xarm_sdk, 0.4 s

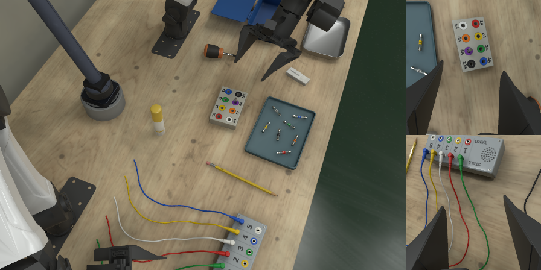R 329 -346 109, 49 46 -74, 43 -87 -25, 75. L 317 156 111, -25 -54 -81, -94 32 7, 75. Camera 442 -439 797, -20 48 -85, 93 38 0
right.set_servo_cartesian([328.6, -345.7, 109.5, -161.0, -38.5, 14.2])
right.set_gripper_position(850)
left.set_servo_cartesian([316.9, 156.0, 111.0, 174.8, -36.0, -105.7])
left.set_gripper_position(847)

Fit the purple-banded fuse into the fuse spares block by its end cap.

left.set_servo_cartesian([326.9, 166.1, 125.6, 176.8, -33.8, -106.6])
